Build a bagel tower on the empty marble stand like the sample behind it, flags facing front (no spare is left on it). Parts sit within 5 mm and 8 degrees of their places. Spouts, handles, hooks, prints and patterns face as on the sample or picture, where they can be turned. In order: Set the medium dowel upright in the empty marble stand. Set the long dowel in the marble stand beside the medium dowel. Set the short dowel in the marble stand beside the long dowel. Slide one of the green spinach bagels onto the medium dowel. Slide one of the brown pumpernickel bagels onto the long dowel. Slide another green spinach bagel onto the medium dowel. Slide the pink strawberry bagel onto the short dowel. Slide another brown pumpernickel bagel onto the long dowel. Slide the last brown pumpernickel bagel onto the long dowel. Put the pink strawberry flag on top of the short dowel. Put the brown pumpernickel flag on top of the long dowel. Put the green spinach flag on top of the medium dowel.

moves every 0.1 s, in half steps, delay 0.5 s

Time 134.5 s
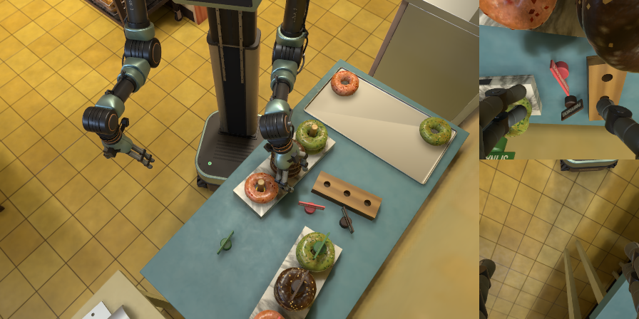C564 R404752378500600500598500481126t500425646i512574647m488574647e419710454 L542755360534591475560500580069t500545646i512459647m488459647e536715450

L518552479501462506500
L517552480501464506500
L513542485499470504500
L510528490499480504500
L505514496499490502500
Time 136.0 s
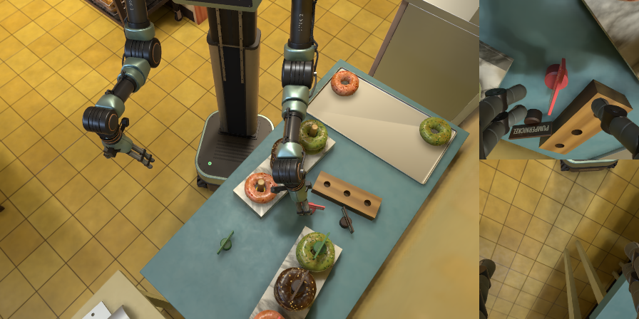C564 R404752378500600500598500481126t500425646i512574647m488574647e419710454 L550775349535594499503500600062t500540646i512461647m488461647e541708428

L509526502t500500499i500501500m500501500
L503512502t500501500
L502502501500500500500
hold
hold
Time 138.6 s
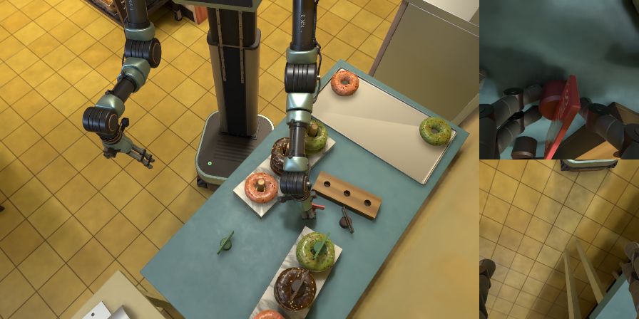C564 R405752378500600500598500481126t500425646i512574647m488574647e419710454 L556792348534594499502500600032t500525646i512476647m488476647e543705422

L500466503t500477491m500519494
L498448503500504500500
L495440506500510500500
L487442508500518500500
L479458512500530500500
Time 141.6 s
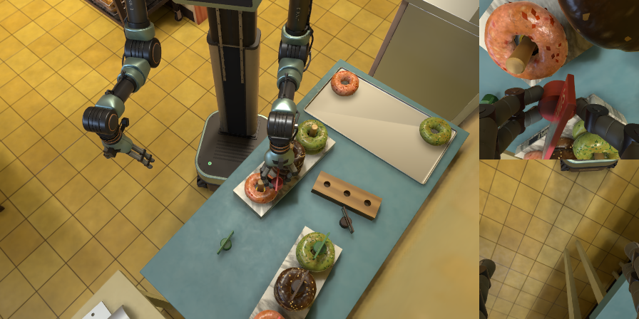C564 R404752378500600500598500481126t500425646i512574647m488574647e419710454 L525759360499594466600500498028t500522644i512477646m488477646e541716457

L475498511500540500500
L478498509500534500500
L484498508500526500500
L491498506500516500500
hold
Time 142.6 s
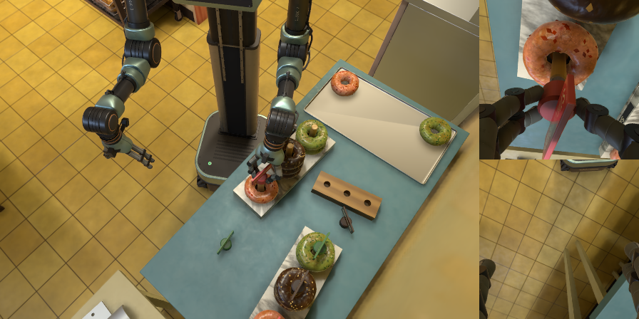C564 R404752378500600500598500481126t500425646i512574647m488574647e419710454 L514758364481594471584500445028t500522644i512477646m488477646e540716458

L502522501
L500520503t500478492i500520493m500519493
L500518503
L500510503
L500504503
hold
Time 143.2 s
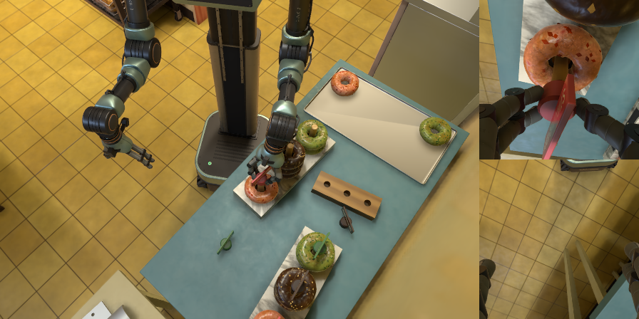C564 R404752378500600500598500481126t500425646i512574647m488574647e419710454 L514762364479595476583504444028t500522644i512477646m488477646e541715456

hold
L500508503
L500516503
L500522503
L500522503
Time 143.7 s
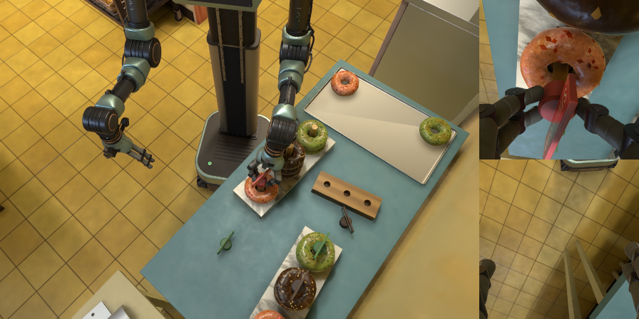C564 R404752378500600500598500481126t500425646i512574647m488574647e419710454 L514765364479595476583504444028t500523645i512478646m488477646e541715456

hold
hold
L500506503
L500502503
hold
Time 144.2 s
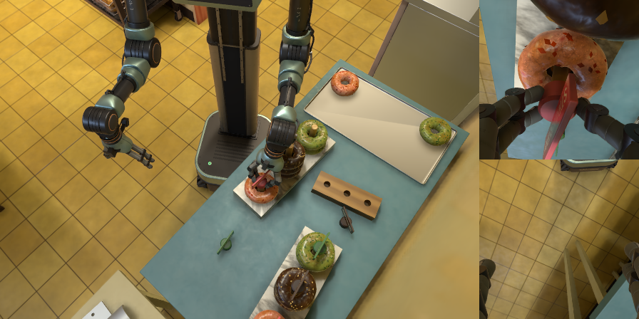C564 R404752378500600500598500481126t500425646i512574647m488574647e419710454 L514768364479595475583504444028t500523645i512478646m488477646e541715456

L500502503
hold
hold
L500500503t500488496i500510497m500510497
Lt500499500i500501500m500501500
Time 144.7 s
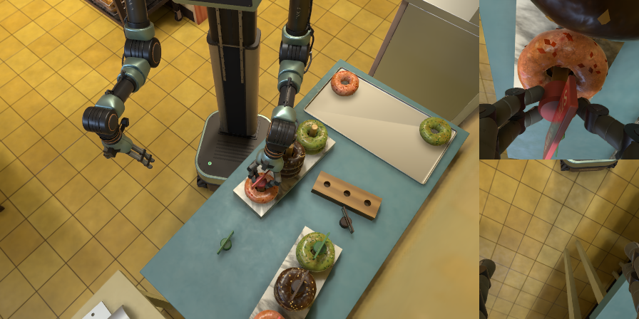C564 R404752378500600500598500481126t500425646i512574647m488574647e419710454 L514768364479595475583504444028t500523645i512478646m488478646e541715456

Lt500501500i500499500m500499500
Lt500502500i500498500m500497500
Lt500503500i500497500m500497500
L499498502t500508500i500491500m500492500
Lt500514500i500486500m500488500
L500496500t500511500i500489500
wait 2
L504480508t500504500i500496500m500495500
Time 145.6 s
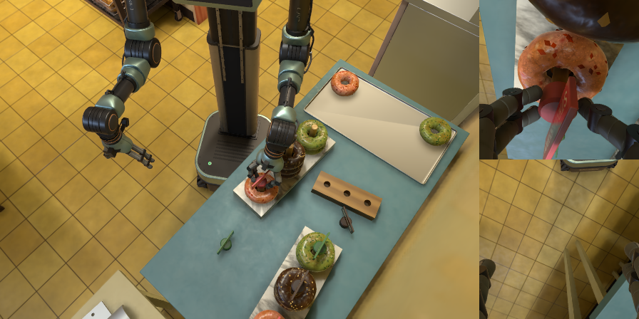C564 R404752378500600500598500481126t500425646i512574647m488574647e419710454 L514768364479595476583504444038t500528645i512473647m488473646e541715456

L509458512
L518432516500498500500
L533416512500496500500
L562428496500492500500
L591458477498486499500
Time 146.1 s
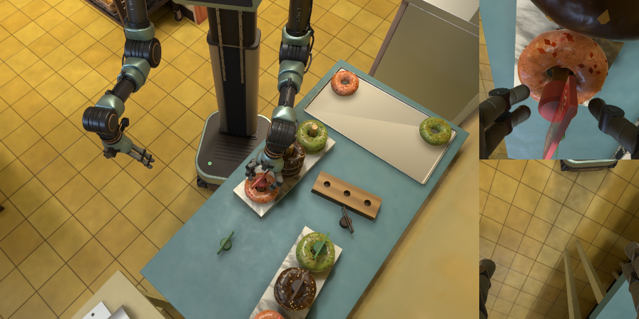C564 R404752378500600500598500481126t500425646i512574647m488574647e419710454 L514767364479595476583504444060t500539645i512462647m488462646e542715457

L609490466498482499500
L612514463498482499500
L610530464498482499500
L606536466498482499500
L606540466498482499500
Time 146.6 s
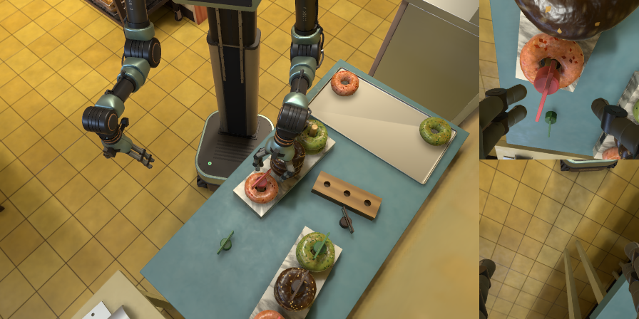C564 R404752378500600500598500481126t500425646i512574647m488574647e419710454 L526751364481595474586503449066t500542645i512460647m488459646e557713454

L601540467498482499500
L604542467497482498500
L604542467497482498500
L604542467497482498500
L594538470497484498500
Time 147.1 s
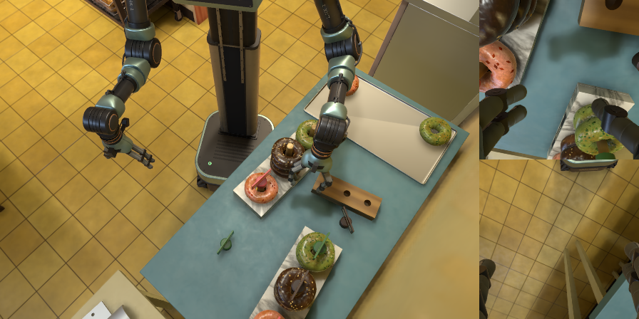C564 R405752378500600500598500481126t500425646i512574647m488574647e419710454 L557760353487595470594502465066t500542645i512460647m488459646e580704449

L577530477497488498500
L555520483498490499500
L528508493
hold
hold
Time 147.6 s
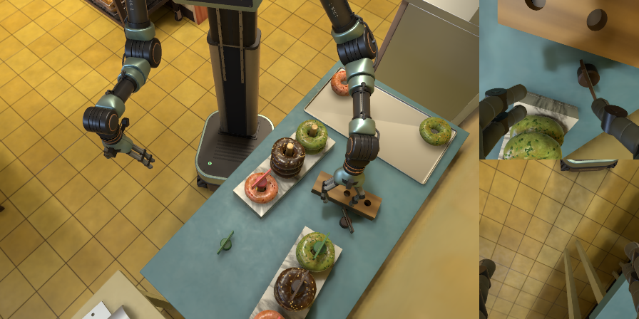C564 R405752378500600500598500481126t500425646i512574647m488574647e419710454 L581770345492594467598501479066t500542645i512460647m488459646e585698442

hold
hold
hold
L496498502
hold
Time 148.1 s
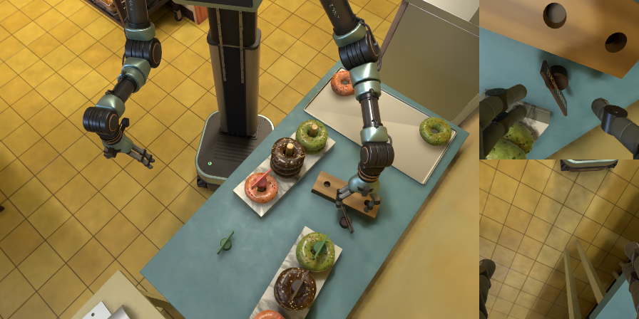C564 R405752378500600500598500481126t500425646i512574647m488574647e419710454 L589773343494594466599501483066t500542645i512460647m488459646e585697439

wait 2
L497512498t500495500i500505500m500505500
L496530492
L495548484t500495500i500505500m500505500
L495558479t500495500i500504500m500505500
L495556479t500494500i500504500m500504500
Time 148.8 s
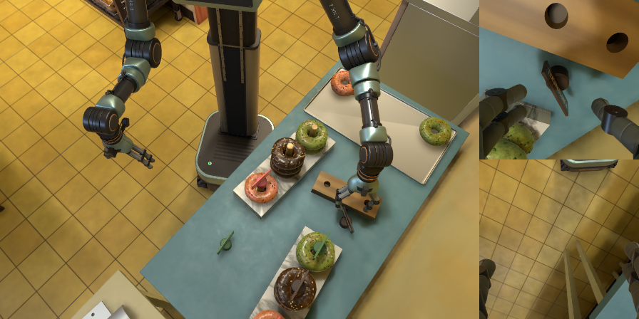C564 R405752378500600500598500481126t500425646i512574647m488574647e419710454 L588773343494594466599500483066t500542645i512460647m488459646e585697439

L495548484t500498500i500502500
L495536489t500493499i500506499m500506500
L496526495500502497500t500501500i500501500m500501500
L500512497
hold
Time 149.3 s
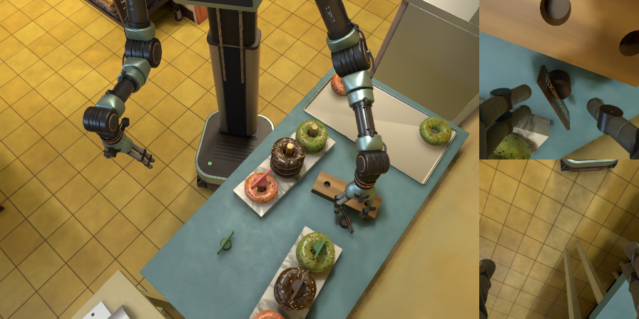C564 R405752378500600500598500481126t500425646i512574647m488574647e419710454 L587784339493594466599501483054t500536645i512465647m488465646e576699430

hold
L498496503i500499500
hold
Lt500496500i500504500m500504500
Lt500495500i500505500
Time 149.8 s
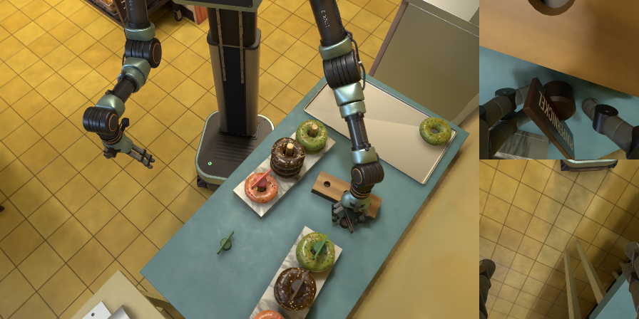C564 R405752378500600500598500481126t500425646i512574647m488574647e419710454 L587792336494594466598500482048t500533645i512468646m488468646e571698423

Li500505500m500505500
Lt500495500i500505500m500504500
Lt500495500i500505500m500504500
Lt500495500i500505500m500504500
Lt500495500i500505500m500504500
Lt500501500i500505500m500504500
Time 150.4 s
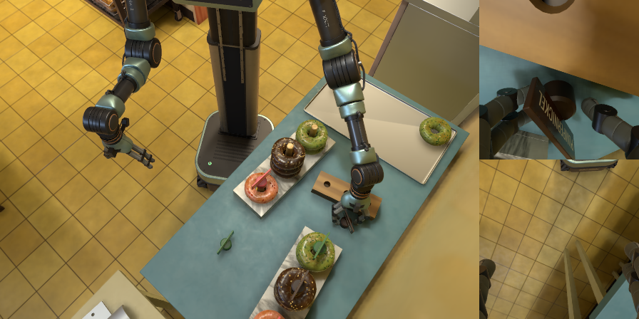C564 R405752378500600500598500481126t500425646i512574647m488574647e419710454 L587792336494594466598500482042t500530645i512472647m488471646e571698423

Lt500495498i500504499m500503499
Lt500485495i500510497m500510497
Lt500475491i500516494m500515495
Lt500475490i500517493m500517494
L499494502t500476490i500519493m500519494
L499478502
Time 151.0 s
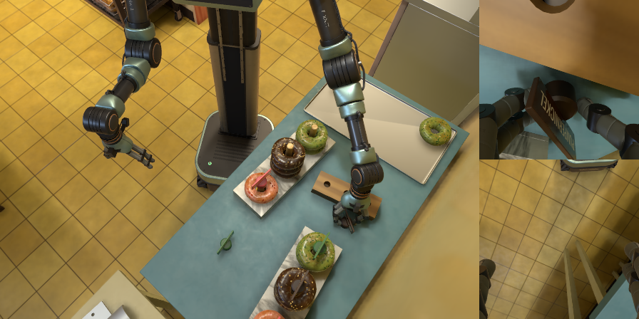C564 R405752378500600500598500481126t500425646i512574647m488574647e419710454 L587792336494594466598500482033t500527646i512478647m488476646e571698423

L499458504
L496442509500502500500
L487434518500508500500
L470430535499518502500
L451430553499530502500
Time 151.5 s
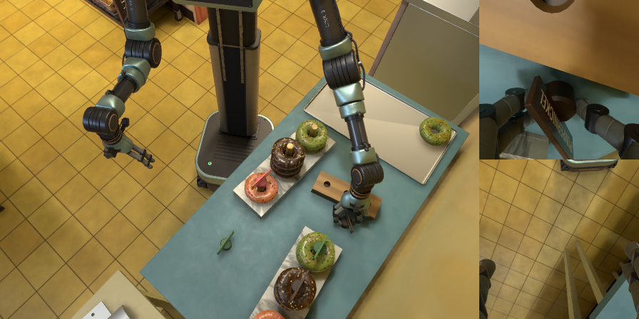C564 R405752378500600500598500481126t500425646i512574647m488574647e419710454 L587790336494594466598500482029t500523645i512478646m488476646e572699424

L440432565500536500500
L436432567500538500500
L433432568499538502500
L434434566500540503500
L437436566502540501500
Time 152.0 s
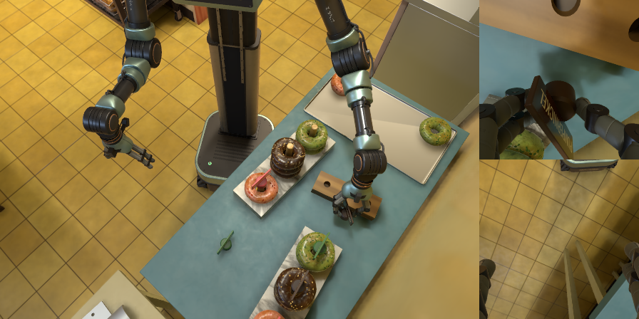C564 R405752378500600500598500481126t500425646i512574647m488574647e419710454 L581774342490594467596500470029t500523645i512478646m488476646e582699439

L437434566500538500500
L436434567499538502500
L436434567500538503500
L435436569502540501500
L436442567502540501500
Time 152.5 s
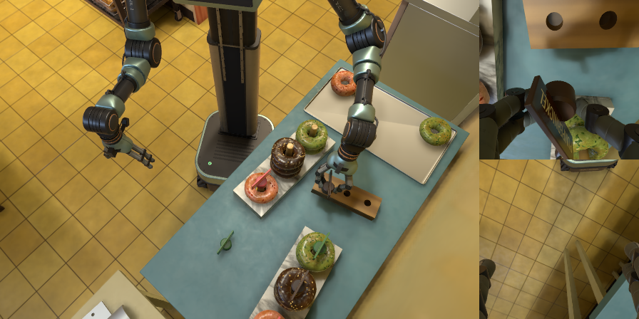C564 R405752378500600500598500481126t500425646i512574647m488574647e419710454 L565758359480594472580500440029t500523645i512478646m488476646e594693453

L436458567500538500500
L442476562500536500500
L453488550502528501500
L466492537502520501500
L481496519500510500500
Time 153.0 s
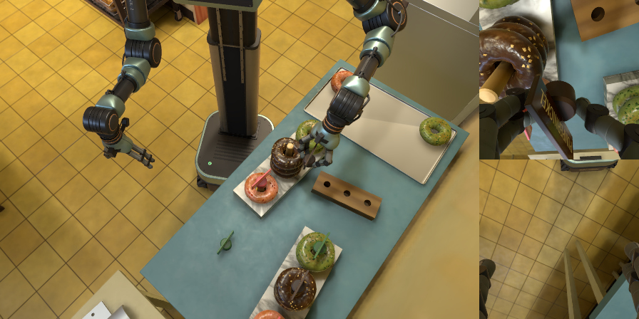C564 R405752378500600500598500481126t500425646i512574647m488574647e419710454 L548742376472594481556500417029t500523645i512478646m488476646e604683457

L492498507499504502500
hold
hold
hold
hold
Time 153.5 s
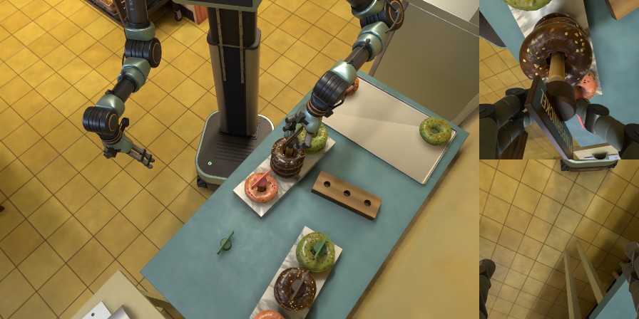C564 R405752378500600500598500481126t500425646i512574647m488574647e419710454 L538739387468594487537500407029t500523645i512478646m488476646e601686461

L500498503
hold
hold
hold
L500508503501498496500
L500518503503494492500
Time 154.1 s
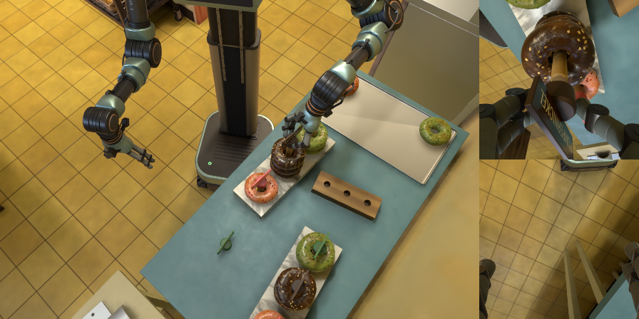C564 R405752378500600500598500481126t500425646i512574647m488574647e419710454 L538739387467594487536500407029t500523645i512478646m488476646e602686461

L499522502503494492500
L499522502502496494500
L500522503
L499520504
L499512504
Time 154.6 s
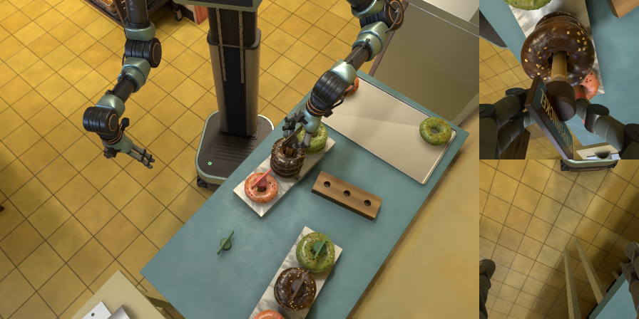C564 R405752378500600500598500481126t500425646i512574647m488574647e419710454 L538741387469594487537500407029t500523645i512478646m488476646e598690462

hold
hold
hold
L500508503
L500516503
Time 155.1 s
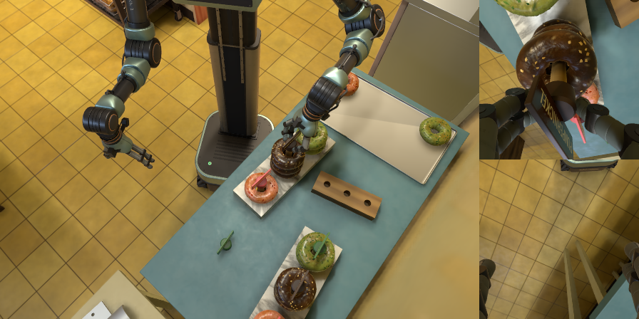C564 R405752378500600500598500481126t500425646i512574647m488574647e419710454 L538746387472595488540500408029t500523645i512478646m488476646e592696464

L500520503
L499520504
hold
hold
L504506501
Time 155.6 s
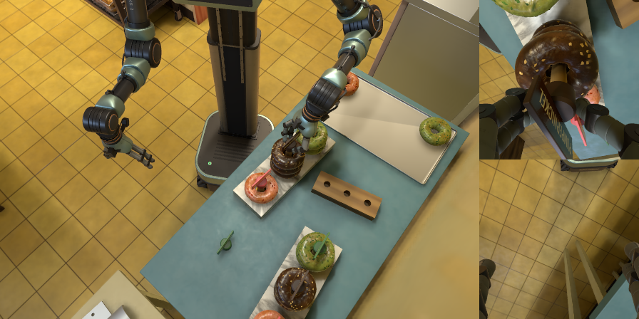C564 R405752378500600500598500481126t500425646i512574647m488574647e419710454 L538748387473595488540500408029t500523645i512478646m488476646e591696465

L503502500
hold
hold
hold
hold
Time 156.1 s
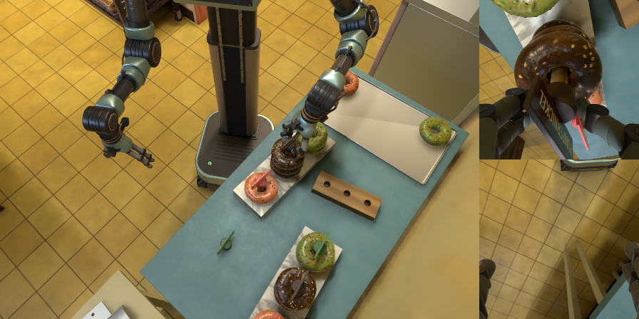C564 R404752378500600500598500481126t500425646i512574647m488574647e419710454 L538749388472595488540500408028t500523644i512478646m488477646e590697466

L500502503t500483494i500514496m500515496
L502500501t500494499i500505499m500505499
Lt500501500i500499500m500499500
Lt500502500i500498500m500498500
Lt500503500i500497500m500497500
Lt500503500i500496500m500496500
Lt500512500i500487500m500487500
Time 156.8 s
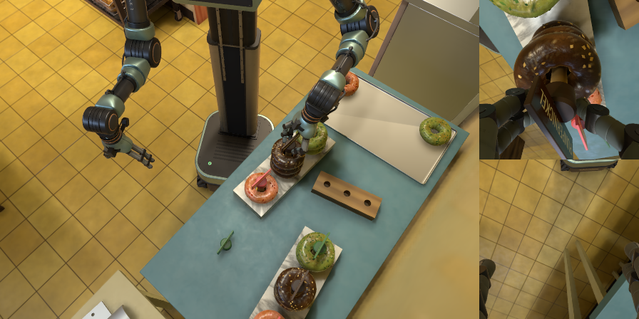C564 R405752378500600500598500481126t500425646i512574647m488574647e419710454 L538749388472595488540500408029t500524645i512478646m488476646e590697465

Lt500512500i500487500m500489500
hold
hold
L502484504
L508470506
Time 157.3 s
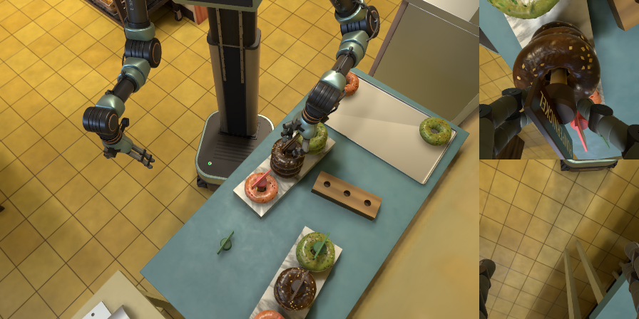C564 R405752378500600500598500481126t500425646i512574647m488574647e419710454 L538749387473595488540500408042t500530645i512472646m488470646e590697465

L514454508
L517444507
L511428498
L505424484
L495444456
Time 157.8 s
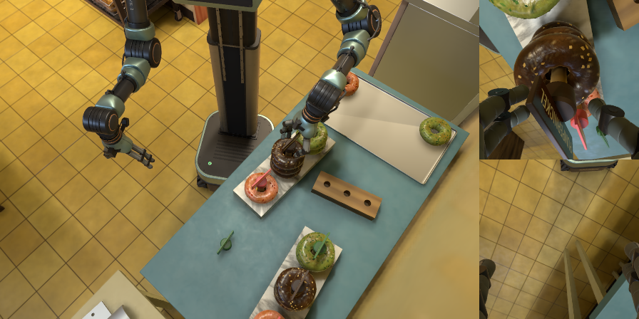C564 R405752378500600500598500481126t500425646i512574647m488574647e419710454 L539747388473595488540500408059t500539645i512462646m488462646e594694464

L489472437
L483490443
L487494461
L493496480
hold
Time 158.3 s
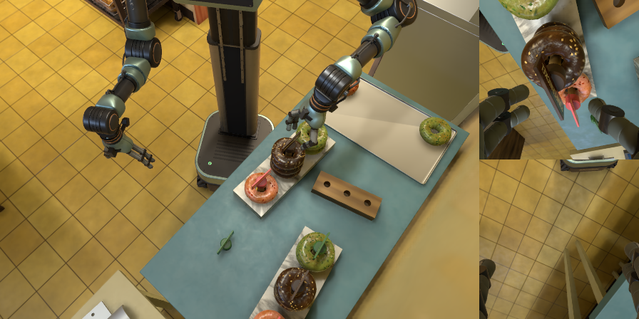C564 R405752378500600500598500481126t500425646i512574647m488574647e419710454 L541731384473595488540500408060t500539645i512462646m488462646e606680454

hold
hold
hold
B502497502
B505490507
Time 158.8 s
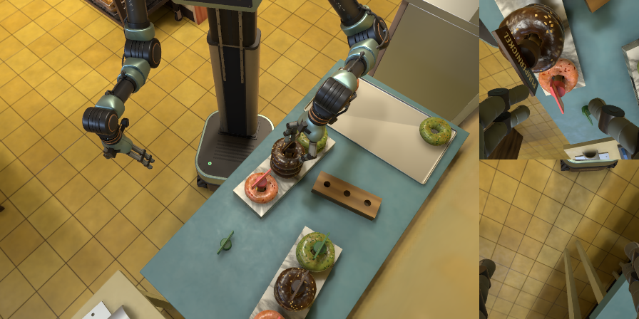C564 R405752378500600500598500481126t500425646i512574647m488574647e419710454 L539730374473595488540500408060t500539645i512462646m488462646e593694449

B509481513
B512473518
B515465522
B518459527
B522452531
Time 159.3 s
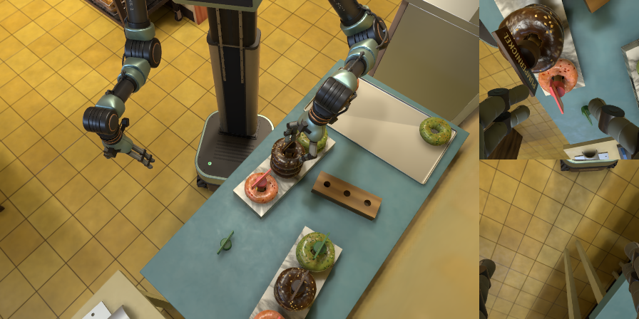C564 R405751377500600500598500482126t500425646i512574647m488574647e418710453 L539730374472595488540500409060t500539645i512462646m488462646e591694449

B525447536
B527442538
B529439541
B531435544
B531435544
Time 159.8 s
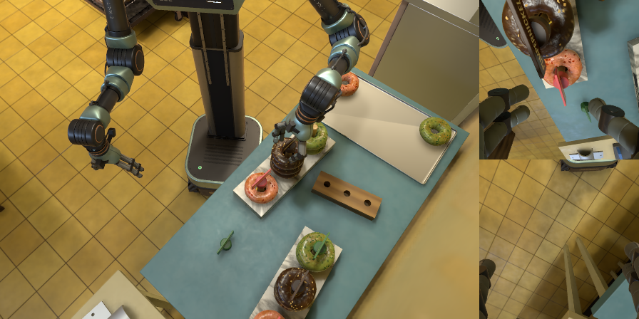C564 R394752365500600500600500490126t500425646i512574647m488574647e401710442 L528730374474595485548500412060t500539645i512462646m488462646e574694453

B532433545
B532433545
B532434544
B531436543
B529438541
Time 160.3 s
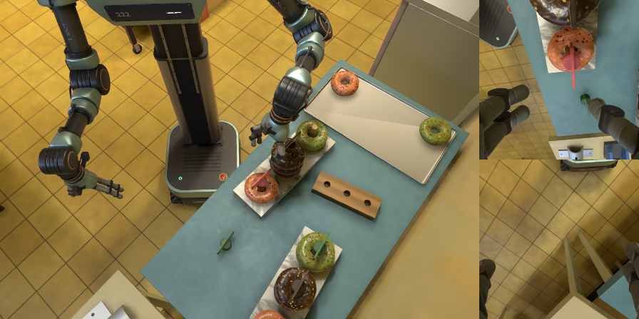C564 R380752343500600500600500505126t500425646i512574647m488574647e375710421 L511730372476595482561500420060t500539645i512462646m488462646e545694457

B526444538
B524449534
B522453532
B518460526
B514468522
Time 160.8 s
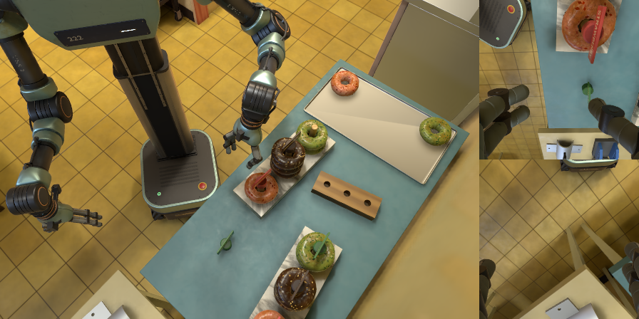C564 R368752318500600500598500521126t500425646i512574647m488574647e352710394 L493730367480595478572500431060t500539645i512462646m488462646e514694456

B511475517
B508483512
B504491506
hold
hold
